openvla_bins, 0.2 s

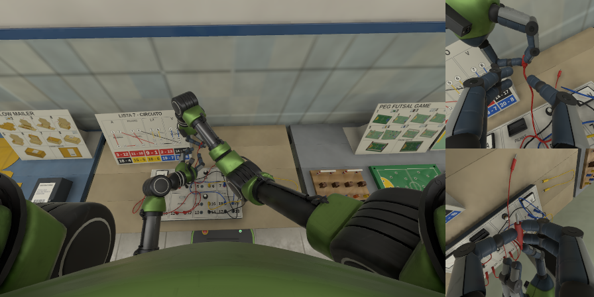R -97 -13 796, 43 66 61, 82 0 -58, 6, tips 0 -12 128, 12 11 131, -12 11 130. L -125 24 762, 16 -62 77, 86 47 20, 22, tips 0 20 145, 12 -19 147, -12 -19 147. Base. Head 0 62. Camera 905, 0 -47 -88

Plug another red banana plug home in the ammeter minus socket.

128 128 128 128 128 128 0 128 128 128 128 128 128 128 127 127 128 128 128 128 128 128 47 128 128 128 128 128 128 128 128 128 128 128 128 128 128
